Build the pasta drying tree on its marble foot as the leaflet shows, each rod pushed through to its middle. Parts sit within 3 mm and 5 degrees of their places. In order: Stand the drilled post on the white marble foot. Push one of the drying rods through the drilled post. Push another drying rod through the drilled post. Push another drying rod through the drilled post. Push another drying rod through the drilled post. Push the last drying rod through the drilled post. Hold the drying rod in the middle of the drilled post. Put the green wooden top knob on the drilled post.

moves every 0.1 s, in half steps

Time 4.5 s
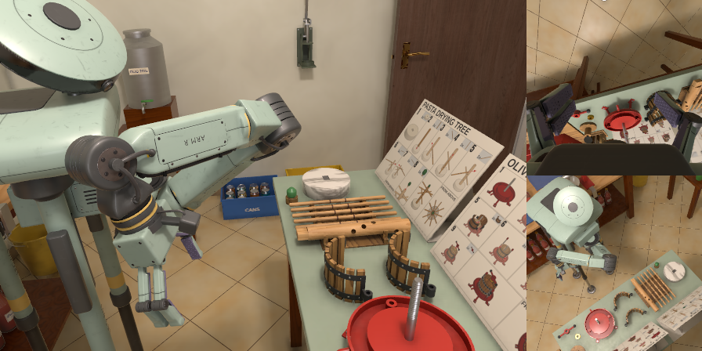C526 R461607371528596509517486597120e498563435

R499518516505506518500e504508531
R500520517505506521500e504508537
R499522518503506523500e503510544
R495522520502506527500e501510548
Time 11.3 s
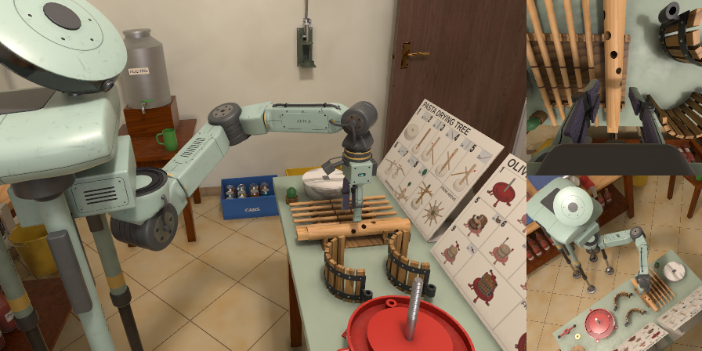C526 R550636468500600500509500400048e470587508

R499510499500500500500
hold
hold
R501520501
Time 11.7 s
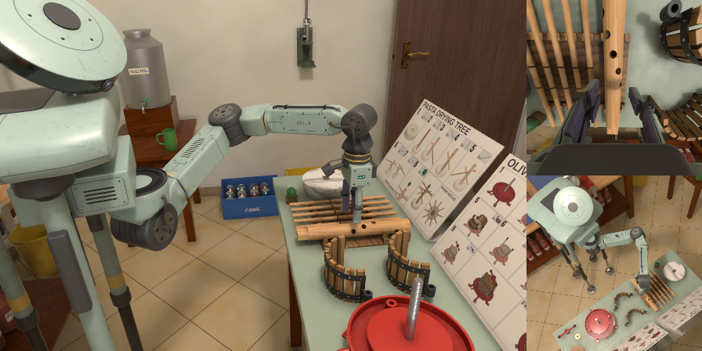C526 R550637468500600500509500400048e470588508

R502544504499502499500
R502558504
R501558501e500524508
R500556500e500520506
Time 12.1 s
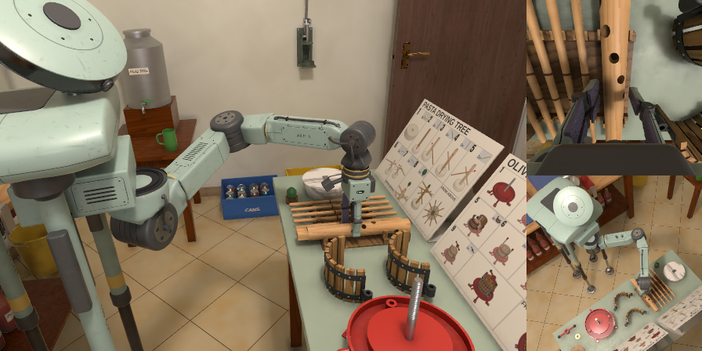C526 R550649469500600500508500400048e470593510

R500546500
R500530500
hold
hold
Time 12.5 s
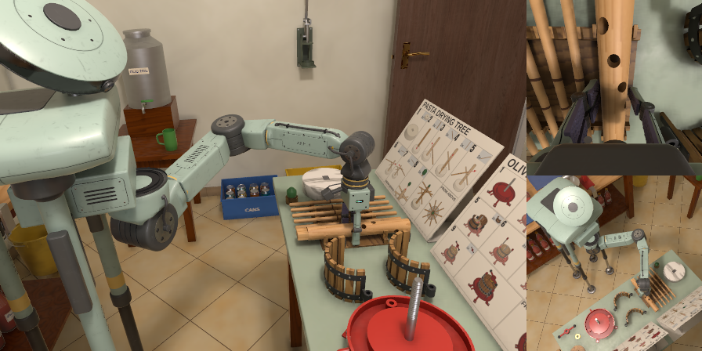C526 R550654469500600500508500400048e470596511

R500498500500500500460
R500500500500500500460
R500500500500500500460
R500500500500500500460
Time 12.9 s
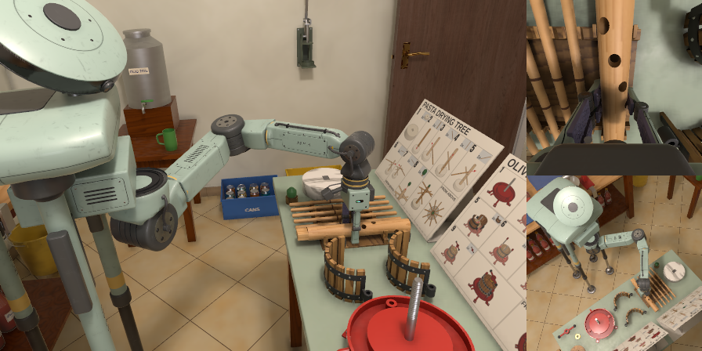C526 R550654469500600500508500400035e470596511

R500500500500500500465
hold
hold
hold
R500480500
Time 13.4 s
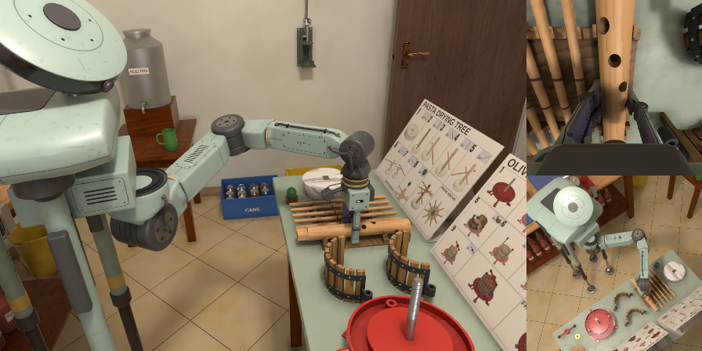C526 R550654469500600500508500400034e470596511

R500458503
R499440513500500492500
R498436526501500482500e461470512
R498438542504500473500e436474524
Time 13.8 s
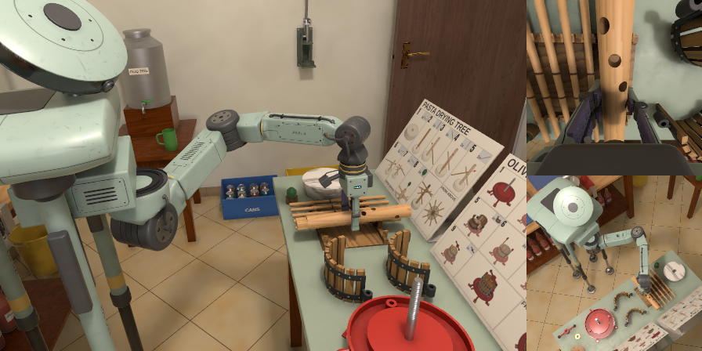C526 R550643471507600500508500400034e465592512

R497442552503500467500e426486529
R494448558502500463500e413500533
R494450561502500460500e409508532
R496452560503500462500
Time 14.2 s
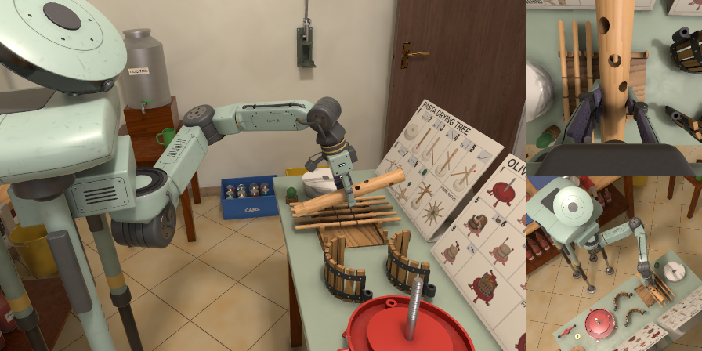C526 R549633482529596502508500400034e448591518

R496452560503498462500
R496454560503498462500
R493454562503500462500e420538518
R493456562503500462500e424542513
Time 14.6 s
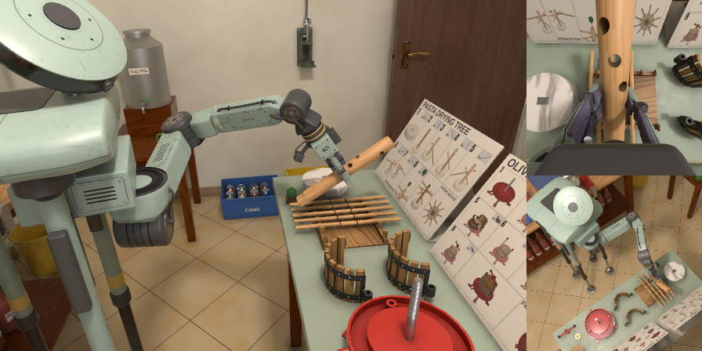C526 R548623494554584505509500400034e431597523

R495456564503500462500e427548510
R496460562503500462500e432556507
R495462564502500460500e439560503
R495462564503498459500e445566500
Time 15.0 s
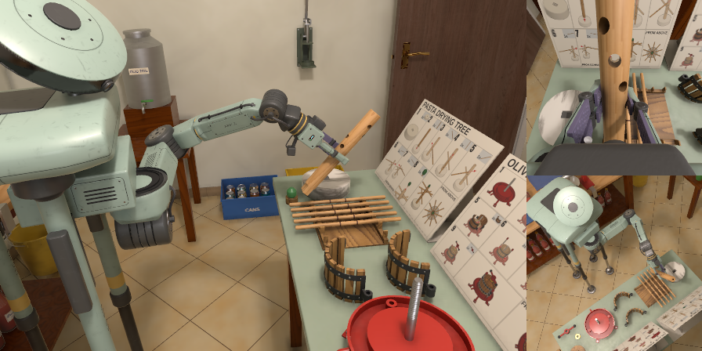C526 R547614509578563506508500400034e417608524

R493464565505498460500e449570498
R493470565505500460500e459578494
R495472567503500462500e464580491
R495476567502500460500e476580488
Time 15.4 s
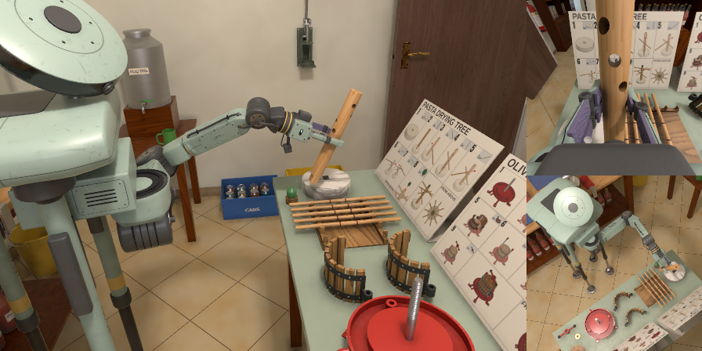C526 R546607523592538508508500400034e408624523

R493478565503498462500
R493490565503498462500
R495492564503500462500
R494504555503500467500
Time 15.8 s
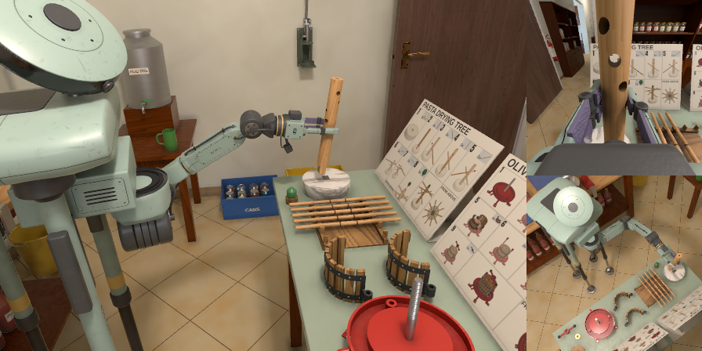C526 R545604537599510509509500400034e406641519

R497512538502498477500e498552482
R498520520501498487500e497532486
R499522507
R500520500
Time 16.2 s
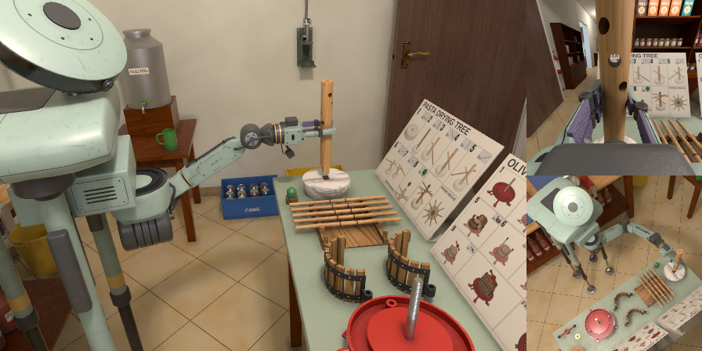C526 R544608542600499509509500400034e405650516

R501512499
hold
hold
R500500500
hold
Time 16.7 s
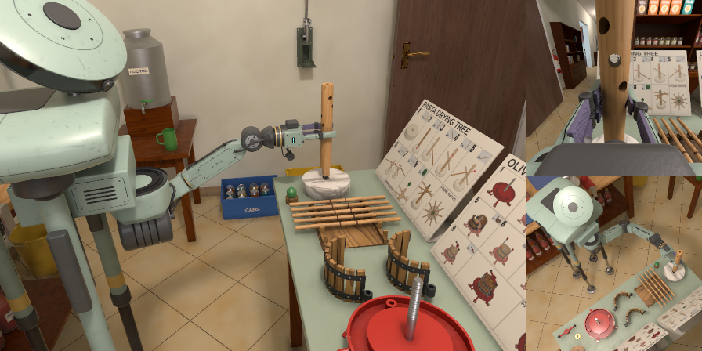C526 R544609542600499509509500400034e405651516

R499502499
R499508499499502501500
R498516496
R500518497
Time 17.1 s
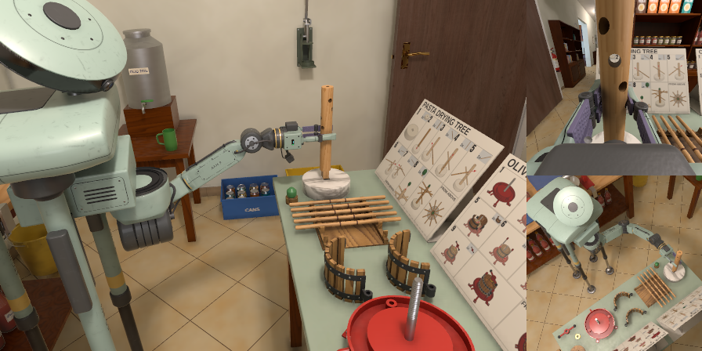C526 R544612541600500509509500400034e405652515

R500516497
hold
hold
hold
R501498501
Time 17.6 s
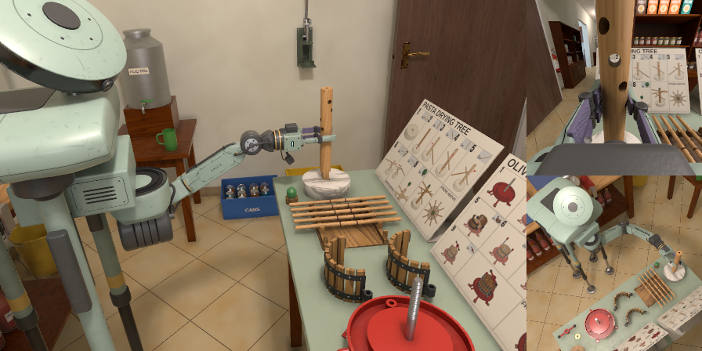C526 R544612541600499509509500400034e405653514

R501488501
R500484500
hold
hold
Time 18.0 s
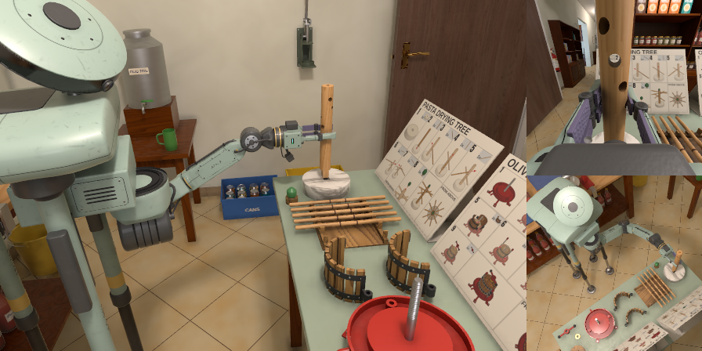C526 R544610541600500509509500400034e405651515

hold
R500506500
R500512500
R501516501
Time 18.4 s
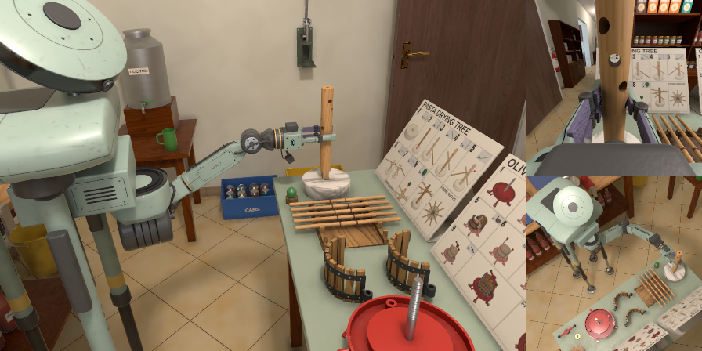C526 R544612542600500509509500400034e405653515

R500512500
R500510500
hold
R503510500
hold
R503508500
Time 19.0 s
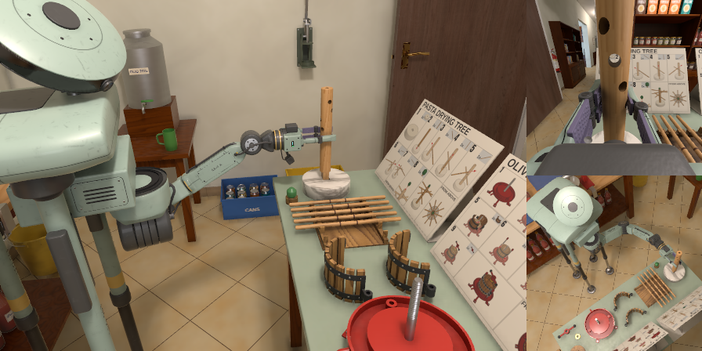C526 R544612541600499509509500400034e405654514

R503498500e497488506
R503488497500502500500
R500486497
hold
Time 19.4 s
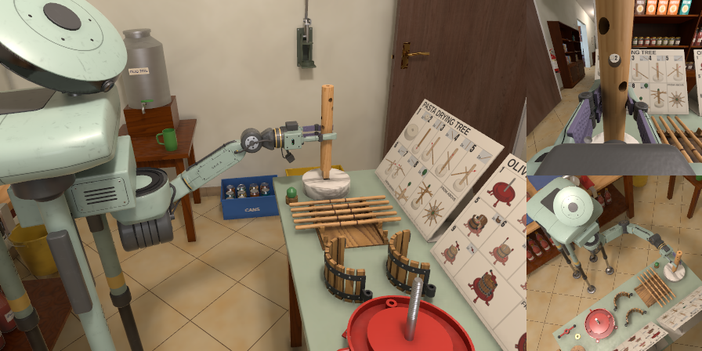C526 R544610541600500508508500400034e405652515

R500498500
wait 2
R500504500
R499510499500498500500
R499514499
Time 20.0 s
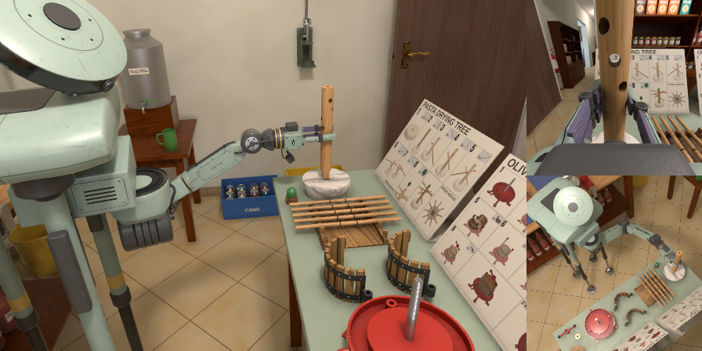C526 R544611541600499508508500400034e405653515

R500512500
hold
R503508500500500503500
hold
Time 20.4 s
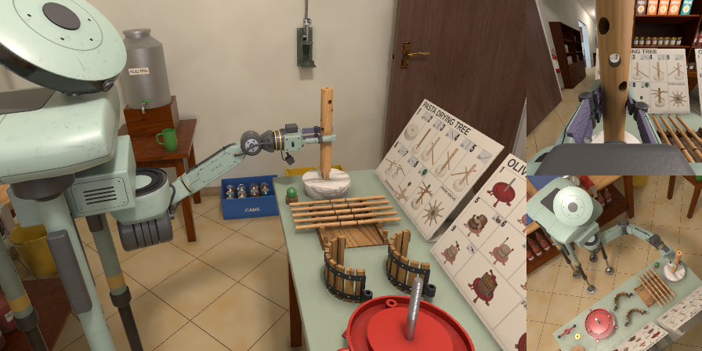C526 R544612541600499509509500400034e405653515

hold
R503496503
R504486504
R503484503
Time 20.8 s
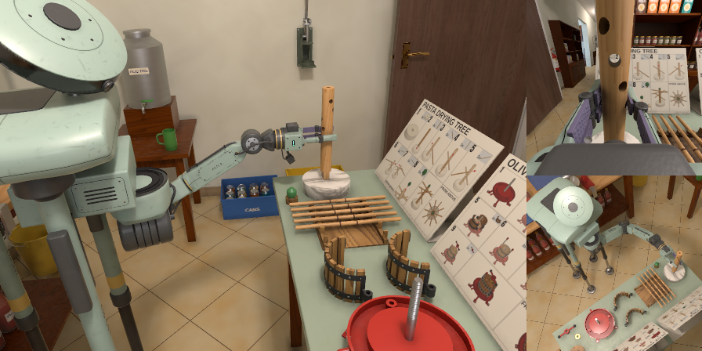C526 R545612541600500509509500400034e406652515

hold
hold
R500498500
R500500500
R500506500501502499500
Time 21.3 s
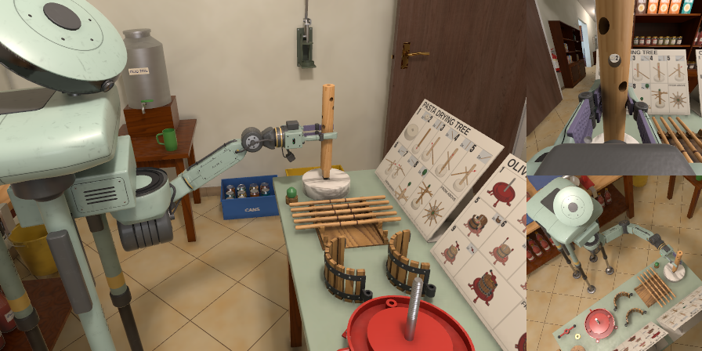C526 R545610541600500509509500400034e406652516

R499512501
R499514501
R499512499
hold
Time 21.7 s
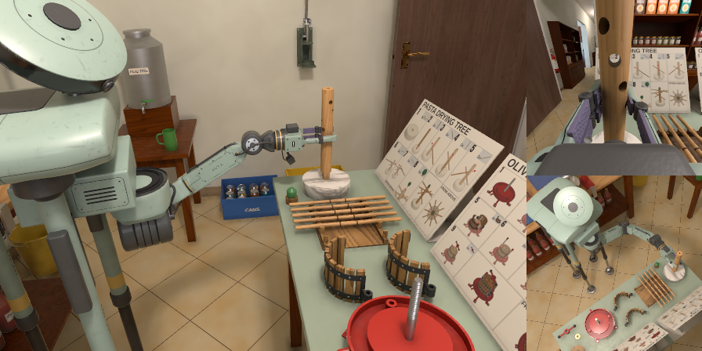C526 R545612542600499508508500400034e406654515

R500504500
hold
hold
R500512500e494502497
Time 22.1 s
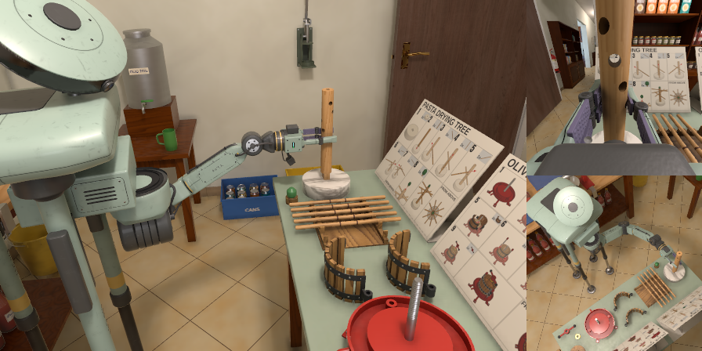C526 R545613542600499508508500400034e406654514

R500524500e493510493
R500530500e496518490
R500526500e497516492
R500516500e497510494
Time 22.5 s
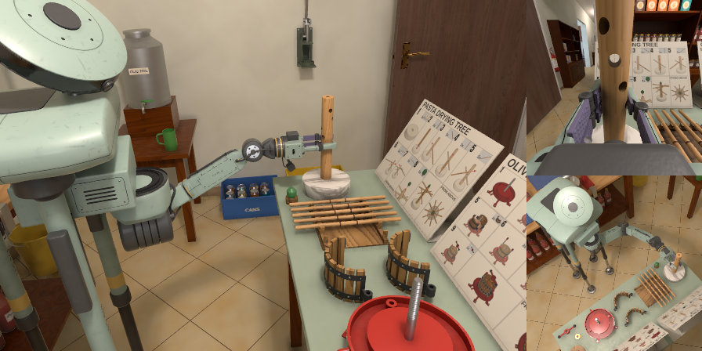C526 R545619542600499508508500400034e405657513

Re499504499
hold
hold
R500504500500500500522
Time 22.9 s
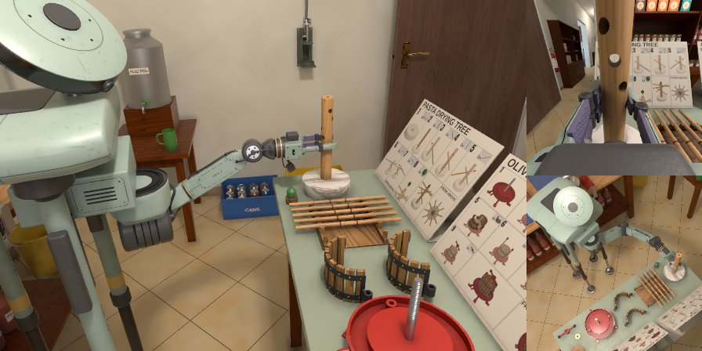C526 R545619542600499508508500400034e405657513

hold
hold
hold
hold
